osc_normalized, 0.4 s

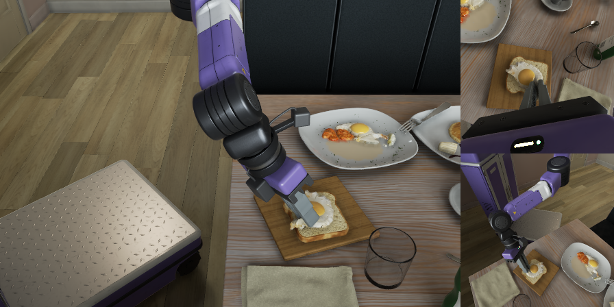R 266 -748 47, 40 -29 -87, -12 -96 26, 8. Camera -160 -1073 606, 49 61 -63, 76 -64 -3

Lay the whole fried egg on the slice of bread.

[0.000, 0.000, 0.000, 0.002, 0.000, 0.007, 0.25]
